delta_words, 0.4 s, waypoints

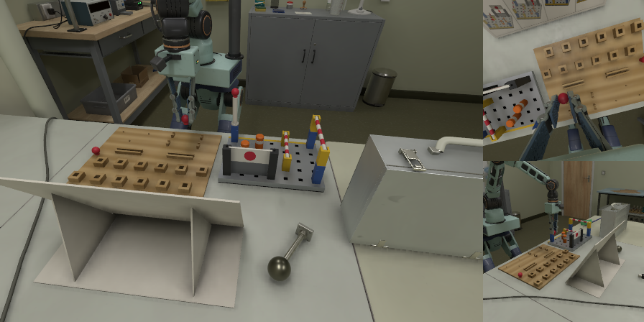R -154 352 646, -1 100 -1, -99 -1 11, 22. Base. Camera 533, 2 63 78, 100 -3 0

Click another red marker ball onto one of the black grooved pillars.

R right 85 near 48 ccw 12 close 10 B500500500
